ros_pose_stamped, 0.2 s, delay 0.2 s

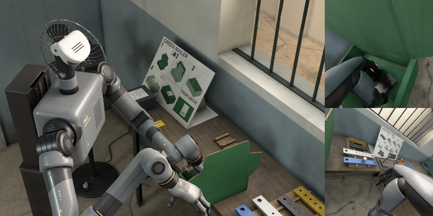R 541 -264 229, 0 0 -100, 100 0 0, 96, tips 17 -13 122, 29 106 123, 6 107 125, -18 107 121. L 553 24 24, -18 -3 -98, -97 -17 18, 46, tips 17 -17 123, 27 -83 123, 6 -74 124, -15 -76 121. Base. Camera 692 -1267 1414, -18 77 -61, 98 22 -1
right_pose: {position: {x: 0.5406, y: -0.2641, z: 0.2292}, orientation: {x: -0.707, y: -0.707, z: 0.000, w: 0.000}}
right_gripper: {position: 0.0960}
right_thumb: {thumb_x: 0.0168, thumb_y: -0.0127, thumb_z: 0.1219}
right_index: {index_x: 0.0291, index_y: 0.1060, index_z: 0.1235}
right_middle: {middle_x: 0.0056, middle_y: 0.1070, middle_z: 0.1246}
right_ring: {ring_x: -0.0180, ring_y: 0.1068, ring_z: 0.1211}
left_pose: {position: {x: 0.5527, y: 0.0239, z: 0.0241}, orientation: {x: 0.764, y: -0.639, z: -0.059, w: 0.068}}
left_gripper: {position: 0.0456}
left_thumb: {thumb_x: 0.0171, thumb_y: -0.0166, thumb_z: 0.1232}
left_index: {index_x: 0.0269, index_y: -0.0834, index_z: 0.1232}
left_middle: {middle_x: 0.0056, middle_y: -0.0742, middle_z: 0.1242}
left_ring: {ring_x: -0.0152, ring_y: -0.0756, ring_z: 0.1207}
base: {forward: 0.0000, left: 0.0000, turn_left: 0.000}

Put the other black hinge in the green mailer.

right_pose: {position: {x: 0.5410, y: -0.2641, z: 0.2290}, orientation: {x: -0.707, y: -0.707, z: 0.000, w: 0.001}}
left_pose: {position: {x: 0.5582, y: 0.0248, z: 0.0374}, orientation: {x: 0.764, y: -0.639, z: -0.060, w: 0.069}}
left_gripper: {position: 0.0438}
left_thumb: {thumb_x: 0.0172, thumb_y: -0.0186, thumb_z: 0.1235}
left_index: {index_x: 0.0270, index_y: -0.0814, index_z: 0.1245}
left_middle: {middle_x: 0.0056, middle_y: -0.0755, middle_z: 0.1241}
left_ring: {ring_x: -0.0152, ring_y: -0.0760, ring_z: 0.1207}
